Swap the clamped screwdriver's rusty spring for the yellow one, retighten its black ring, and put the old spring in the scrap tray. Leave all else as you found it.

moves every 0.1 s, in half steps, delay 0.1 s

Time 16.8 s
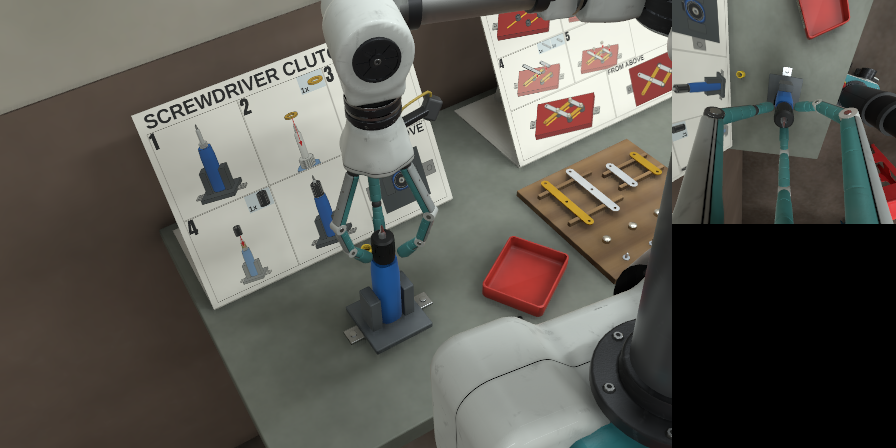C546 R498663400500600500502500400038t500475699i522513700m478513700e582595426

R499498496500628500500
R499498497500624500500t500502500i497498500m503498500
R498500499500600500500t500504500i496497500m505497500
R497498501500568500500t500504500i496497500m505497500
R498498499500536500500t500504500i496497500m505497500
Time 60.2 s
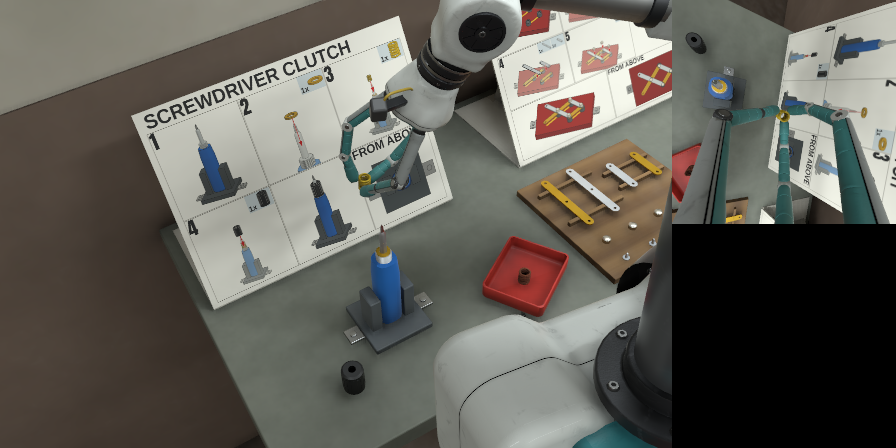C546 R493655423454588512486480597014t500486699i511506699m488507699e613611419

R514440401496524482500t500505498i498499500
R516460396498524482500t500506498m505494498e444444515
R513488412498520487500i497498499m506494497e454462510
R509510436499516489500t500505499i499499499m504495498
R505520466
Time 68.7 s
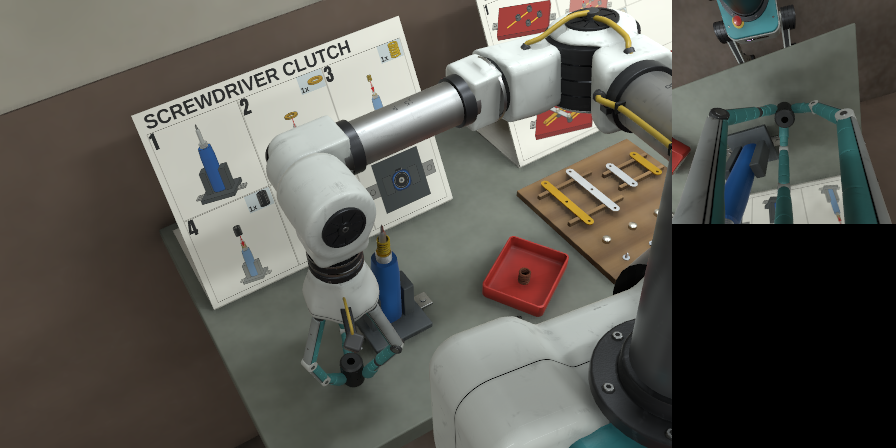C546 R485689374500600500406500533024t500482699i517509699m485509699e559614422

R503368505500494500500
R508368513500494500500
R513372525500492500500
R519380542501492498500
R528392560501492498500
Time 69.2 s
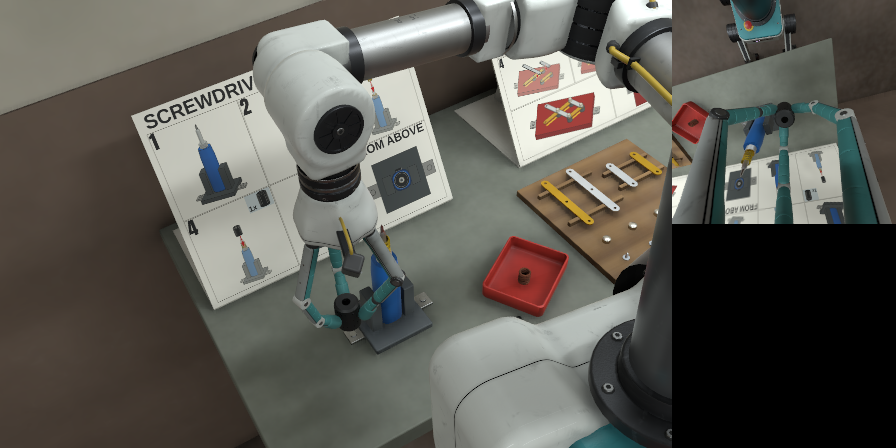C546 R487661377499600500404499528024t500482699i517509699m485509699e561599424

R538414580501492498500
R545440593500492500500i483493494e585462505
R542474588500492500500e586462502
R533502572500494500500e568478500
R519514542501496498500e540500501
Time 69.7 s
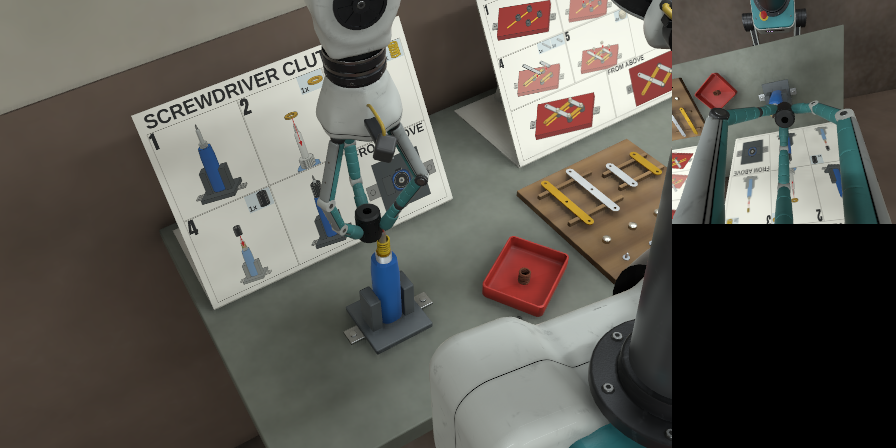C546 R495644395499600500402499522024t500482699i517510699m485509699e577588425

R507516517e518510502
R499510502
hold
hold
hold
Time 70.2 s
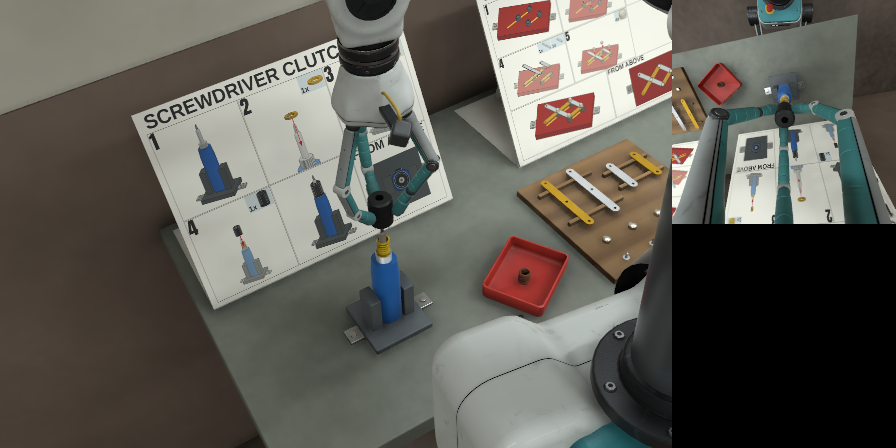C546 R498646400500600500402500520024t500482699i516510699m485508699e581588425

R499510497500496500500
R499524497500492500500
R499540497500488500500
R498548499500486500500
R499548497500486500500i484492494m516493495
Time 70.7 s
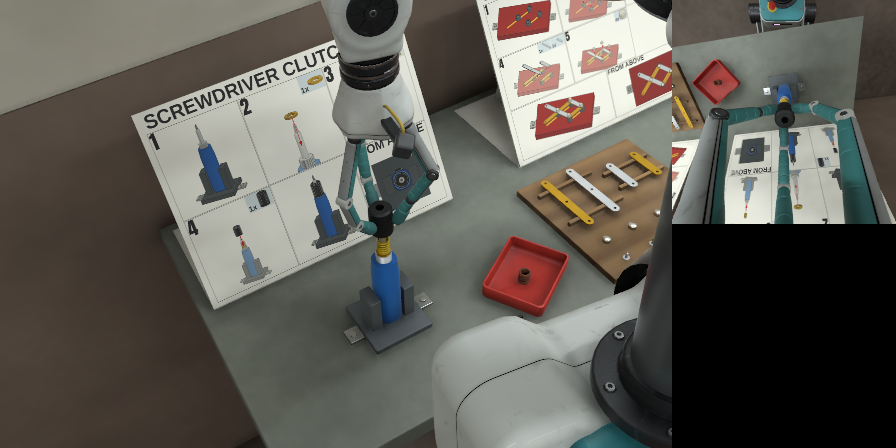C546 R498651400500600500401500515024t500482699i516510699m485508699e581591425

R499544497500488500500
R501534498
R501524498
R499518497502498501500
R499514497
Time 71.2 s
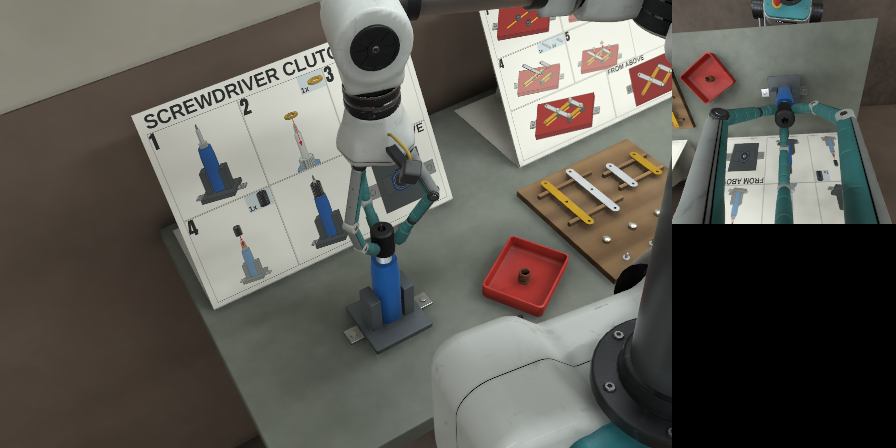C546 R498660401500600500400500509024t500482699i517510699m485509699e582596426

R499510497
R499504497
hold
hold
R499500497500546500500
R499500497500592500500
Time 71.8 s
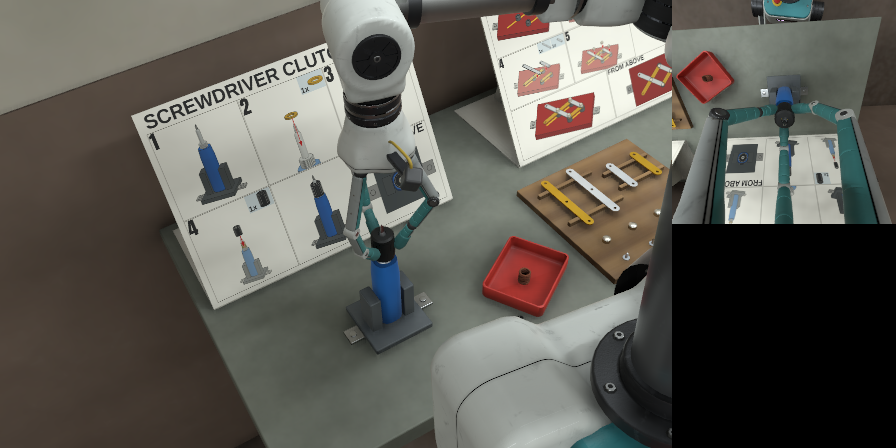C546 R498662401500600500400500508024t500482699i517510699m485509699e582597426

R499500497500622500500e506494500
R499500497500628500500
R499500497500630500500
R498500499500632500500t500510497i483494494
R498500499500632500500
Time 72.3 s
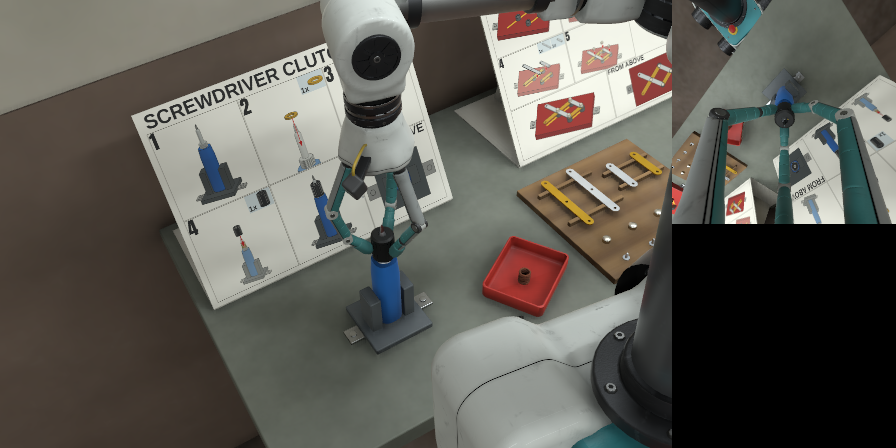C546 R498662400500600500440500580023t500482699i517509699m485509699e582596426

R498500499500632500500
R498500499500632500500e506492500
R498500499502632501500
R498500499502632501500
R498500499502632501500
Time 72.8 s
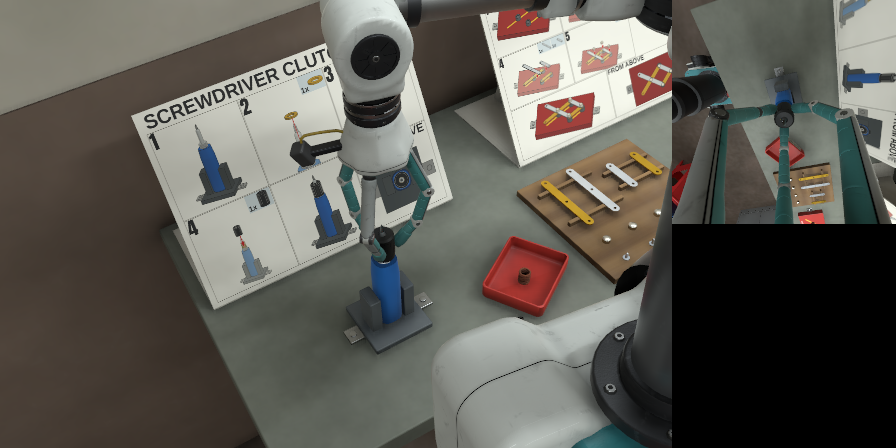C546 R498662400500600500537500593023t500482699i517509699m485509699e582595426

R498500499500632500500i482495494m515491494
R500500500500632500500
R500500500500632500500e509488499
R500500500502632501500
R500498500502632501500i484494495m517493494
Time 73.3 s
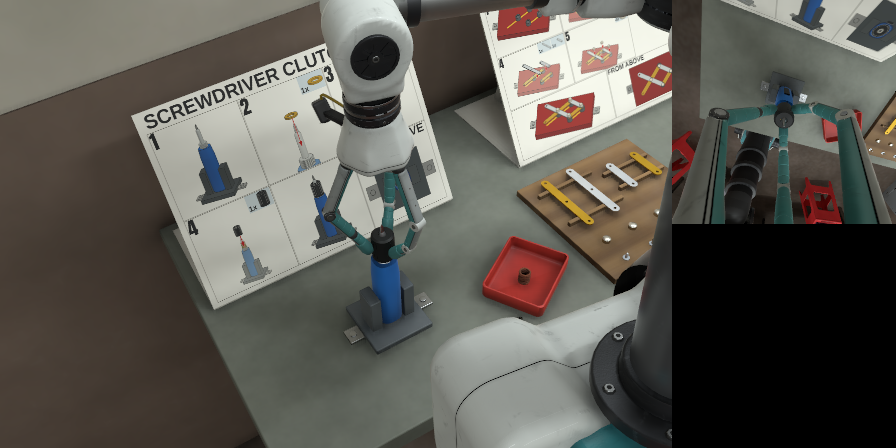C546 R498662400500600500598500517023t500482699i516510698m484508699e582593425

R500500500500630500500
R500500500500630500500
R501500498500632500500
R501500498500632500500
R501500498500632500500e501490498
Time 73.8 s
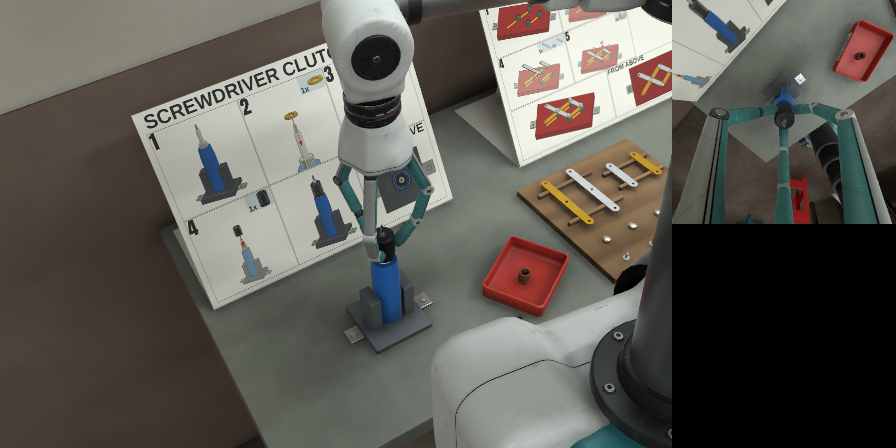C546 R498662400500600500566500425024t500482698i515510698m484509699e583591425

R501500498500630500500i485492495m517493494
R501498498501630498500
R501498498500630500500
R501500498500632500500e501490498
R501500498500632500500
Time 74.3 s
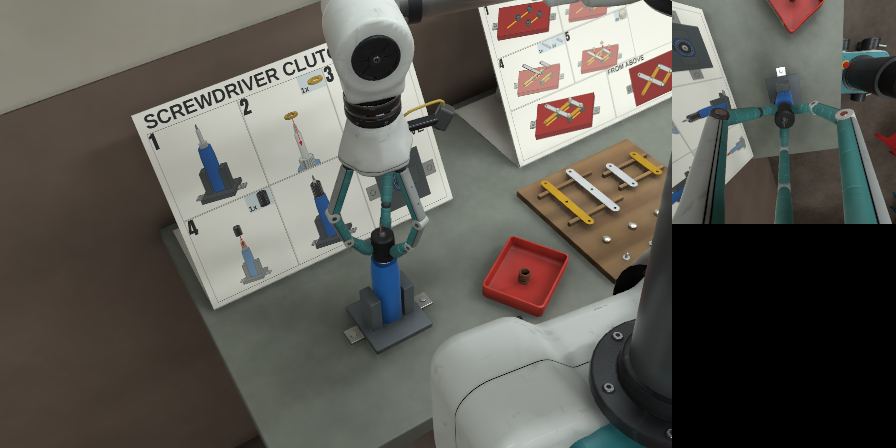C546 R498662401500600500471500404024t500483698i516510699m484510699e583589425

R499500497500624500500t500507498i487495496m513493496
R499500497500586500500t500502500i496498499m504497499
Rt500499500i501500500m499500500
Rt500499500
Rt500498500i501501500m498501500
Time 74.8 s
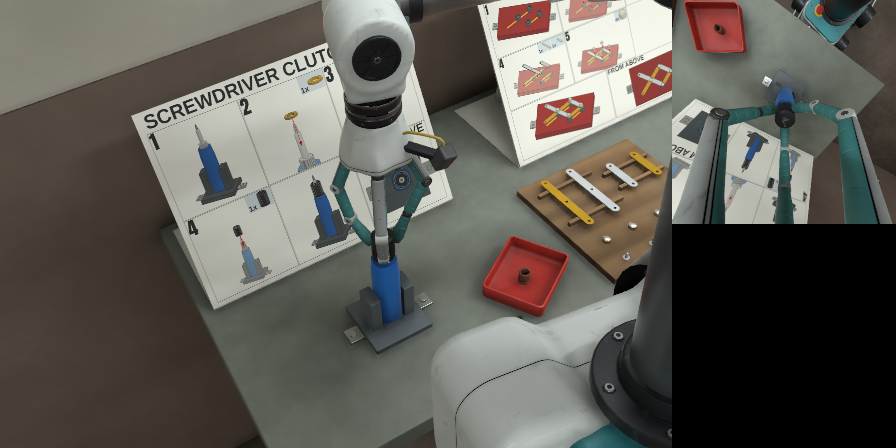C546 R498662401500600500412500453026t500482699i518510699m484511699e583587425

Rt500498500i501501500m498501500
Rt500496500i502502500m497502500
Rt500497500m497501500
Rt500497500m497501500
Ri501501500
Rt500498501
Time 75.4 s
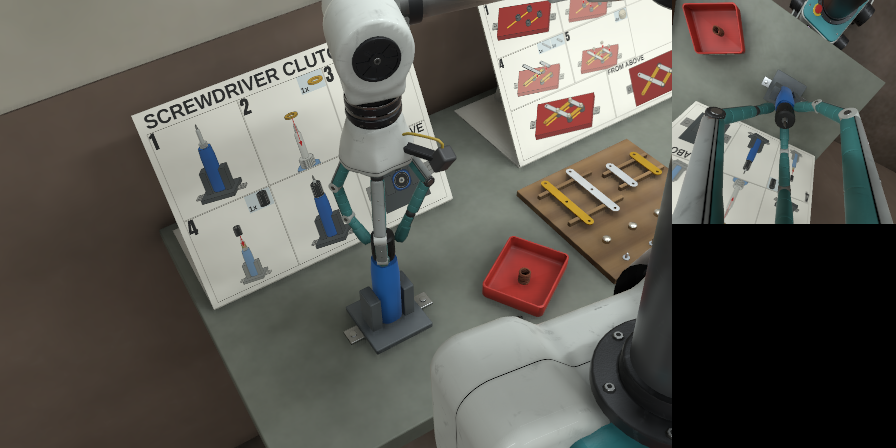C546 R498662401500600500412500453035t500476699i521512699m479513700e583587425

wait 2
R499498497500456500500
R499498497500412500500e506504500
R499498497500382500500
R499496497500376500500
R499498497501374498500
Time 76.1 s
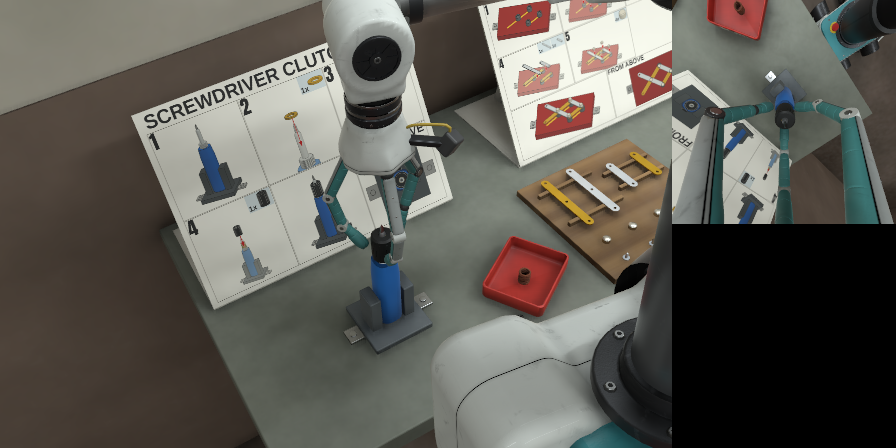C546 R498662401500600500439500421038t500475700i521513699m478513700e583588425

R499498497501372498500
R499498497500372500500
R499498497500372500500
R499496497500374500500
R499498496502372501500e504506501
